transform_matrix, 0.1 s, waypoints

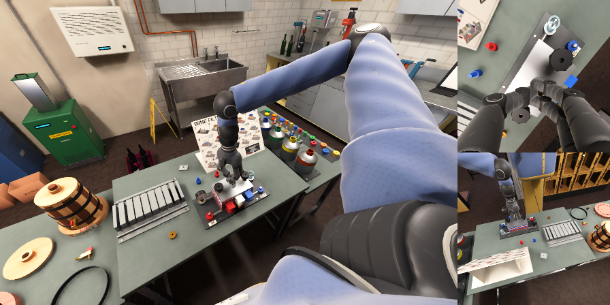R 559 -298 165, -3 -2 -100, -86 -50 4, 0, tips 0 -4 173, 15 3 173, -15 -3 171. Base. Camera 130 -49 772, 64 -36 -67, -49 -87 0
matrix: 0.503 -0.864 -0.031 0.559 -0.864 -0.503 -0.020 -0.298 0.002 0.037 -0.999 0.165; gripper: 0.000; thumb: 0.000 -0.004 0.173; index: 0.015 0.003 0.173; middle: -0.015 -0.003 0.171
base: 0.000 0.000 0.000

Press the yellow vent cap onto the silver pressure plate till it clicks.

matrix: 0.502 -0.864 -0.035 0.558 -0.865 -0.501 -0.018 -0.298 -0.002 0.040 -0.999 0.163; thumb: 0.000 0.018 0.159; index: 0.015 -0.009 0.168; middle: -0.015 -0.008 0.168
base: 0.000 0.000 0.001
